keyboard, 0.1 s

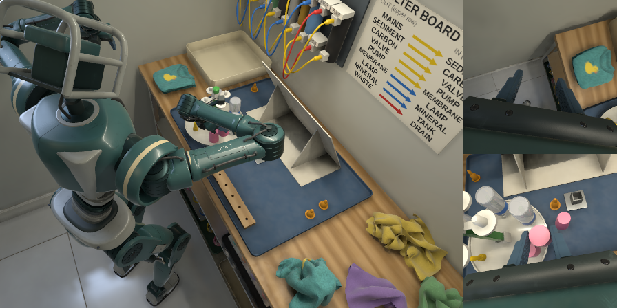R 20 894 801, 56 77 32, 50 -1 -86, 35. L -448 785 1095, 1 91 42, 100 0 -2, 59. Base. Camera 1877, 5 80 60, 100 -6 0

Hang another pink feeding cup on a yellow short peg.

R> a19 f1 w14 x9
